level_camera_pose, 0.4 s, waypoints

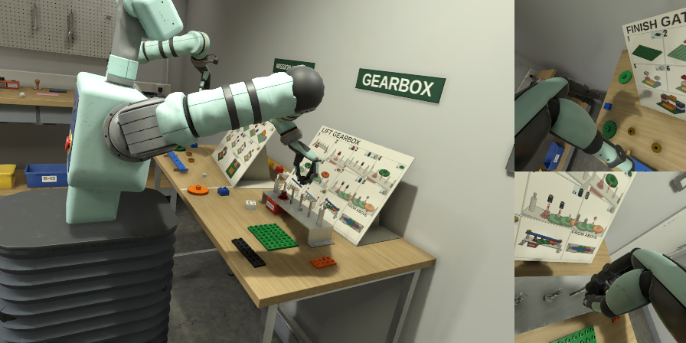R 177 308 956, 0 100 0, 94 0 -34, 6, tips 14 29 104, 21 45 106, 5 50 105. L -200 144 1445, 0 100 0, -13 0 -99, 81, tips 13 10 103, 18 -89 104, 3 -90 105. Base. Camera 466, 4 30 95, 99 -13 0
R544577489500600500594500466006t500500500i500500500m500500500 L450536611500600500487500401081t500500500i500500500m500500500 B500500500

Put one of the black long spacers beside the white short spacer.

R553582485500600500597500477000t500514496i497493497m500492496
